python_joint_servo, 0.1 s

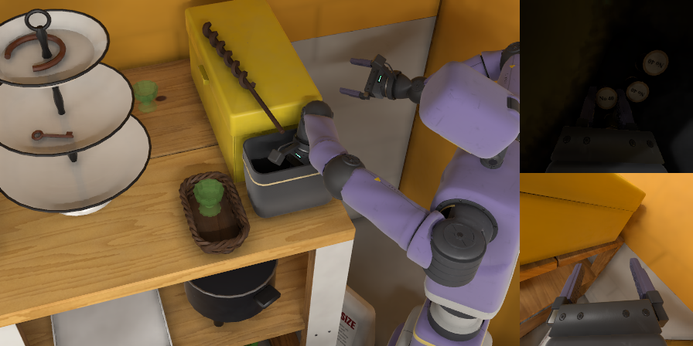R joints 2 96 -26 116 -34 -33 -86, 426 -352 127, 98 -5 -18, 5 -84 54, 68. L joints 96 -13 -107 48 -91 95 122, 415 -29 48, 6 36 -93, 88 -45 -12, 28. Torso joints 387. Camera 3 955 1200, 31 -62 -72, -89 -46 1
right.servo_j([0.041, 1.684, -0.460, 2.021, -0.598, -0.570, -1.499])
right.gripper.move(0.068)
left.servo_j([1.678, -0.222, -1.863, 0.840, -1.580, 1.652, 2.127])
left.gripper.move(0.028)
torso.move(0.387)

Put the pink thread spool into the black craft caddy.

left.servo_j([1.672, -0.224, -1.866, 0.831, -1.582, 1.650, 2.122])
left.gripper.move(0.043)
